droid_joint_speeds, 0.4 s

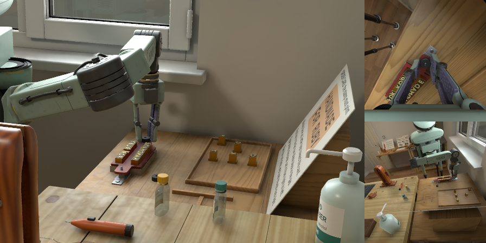R joints 44 108 -75 127 -67 90 -28, 556 145 45, 0 1 -100, 92 39 0, 24. Torso joints 575. Base. Camera 635 -1395 585, 1 95 -31, 100 0 4

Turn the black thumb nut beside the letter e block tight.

[-0.01, 0.01, 0.00, 0.00, 0.00, 0.00, 2.24, 0.83, -0.001, 0.000, 0.000, 0.000]
